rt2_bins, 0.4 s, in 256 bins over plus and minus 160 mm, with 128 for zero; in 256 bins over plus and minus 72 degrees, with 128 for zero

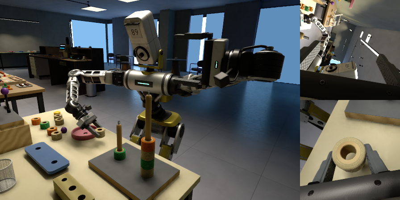R 301 -164 68, -22 73 -64, 96 29 1, 54. L 479 343 499, -1 -100 2, 14 2 99, 110. Base. Camera 972 534 533, -83 -47 -28, -50 87 2

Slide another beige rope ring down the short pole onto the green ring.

0 156 166 179 128 129 128 153 128 128 128 128 128 128 0 128 128 128
